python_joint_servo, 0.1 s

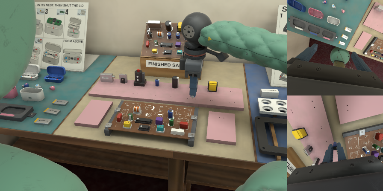R joints 89 53 -84 109 -89 95 -26, 743 -261 890, 0 0 -100, -99 14 0, 14. L joints 93 55 -65 111 102 -114 60, 680 292 1086, 0 0 -100, 0 -100 0, 110. Torso joints 506. Camera -57 -213 1350, 85 12 -52, 12 -99 -4
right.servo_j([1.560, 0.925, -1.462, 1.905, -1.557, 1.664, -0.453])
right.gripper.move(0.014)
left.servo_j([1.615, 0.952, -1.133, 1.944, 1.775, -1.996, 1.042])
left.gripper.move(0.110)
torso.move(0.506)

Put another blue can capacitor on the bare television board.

right.servo_j([1.571, 0.898, -1.472, 1.955, -1.542, 1.659, -0.001])
right.gripper.move(0.000)
left.servo_j([1.616, 0.952, -1.133, 1.944, 1.775, -1.997, 1.042])
torso.move(0.505)
